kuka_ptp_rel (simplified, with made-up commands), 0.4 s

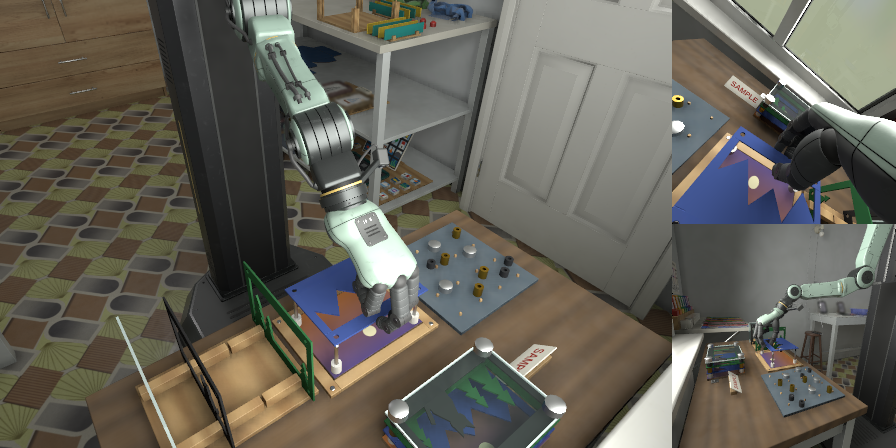R joints 14 6 76 11 -45 -20, 606 -84 811, 2 -2 -100, 100 1 2, 16, tips 19 38 148, 31 73 150, 8 74 150, -13 51 67. Torso joints 809. Base. Camera 929 -388 1304, -65 45 -61, 57 82 1

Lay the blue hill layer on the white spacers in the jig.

PTP_REL {A1 0.40, A2 0.61, A3 -2.50, A4 1.74, A5 1.67, A6 -1.93}
GRIP(1.8)
SET_thumb({thumb_x 1.5, thumb_y 0.6, thumb_z -0.8})
